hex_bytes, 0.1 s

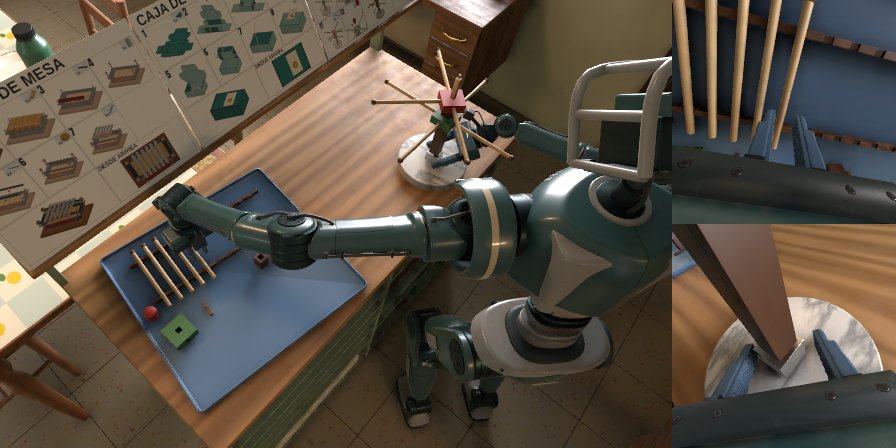R 327 1057 920, -85 52 -6, -7 0 100, 67. L -288 1043 577, 0 100 0, 77 0 64, 22. Base. Camera 1916, 4 84 54, 100 -4 0

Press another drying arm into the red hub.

8008008008008008006538197FB86E800800800CD7800800800
